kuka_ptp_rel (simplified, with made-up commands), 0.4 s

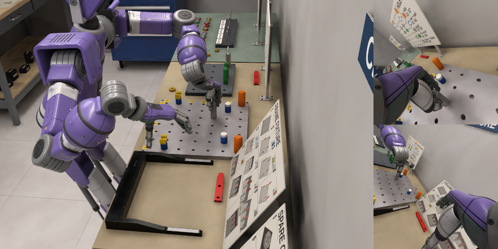R joints 20 59 36 114 90 -91 -20, 388 -383 243, 14 10 -98, 81 56 17, 96, tips 15 -12 123, 21 106 124, 4 106 125, -13 107 122. L joints 102 21 -104 100 60 -106 143, 473 91 63, 0 0 -100, -47 -88 0, 23, tips 15 -28 125, 24 -65 126, 6 -68 126, -10 -40 66. Torso joints 494. Base. Camera 626 -1335 924, -15 82 -55, 99 15 -6

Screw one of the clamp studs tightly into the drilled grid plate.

R: PTP_REL {A1 -0.24, A2 -0.21, A3 -0.20, A4 -0.01, A5 -0.24, A6 0.09, A7 -0.13}
L: PTP_REL {A1 2.10, A2 3.47, A3 -3.57, A4 6.08, A5 -5.10, A6 7.29, A7 -8.89}
L: GRIP(3.9)
L: SET_thumb({thumb_x -0.1, thumb_y 0.1, thumb_z -0.6})
L: SET_index({index_x 0.2, index_y 0.3, index_z -0.7})
L: SET_middle({middle_x 0.0, middle_y 5.8, middle_z -1.0})
SET_torso({t1 1.5})
